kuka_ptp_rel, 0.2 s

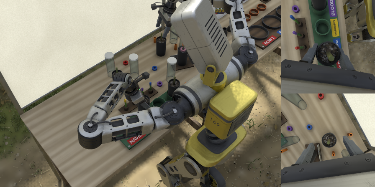R joints 112 41 -115 77 -61 71 -41, 550 -211 177, 10 28 -96, 94 -34 0, 82. L joints 115 72 -115 139 -66 66 -50, 263 164 142, -15 -40 -90, -94 35 0, 57. Torso joints 417. Base. Camera -386 707 1261, 49 -39 -78, -65 -76 -3

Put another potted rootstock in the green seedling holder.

L: PTP_REL {A1 -1.77, A2 0.02, A3 -0.99, A4 0.12, A5 -2.25, A6 -1.41, A7 -0.23}
L: GRIP(54.4)
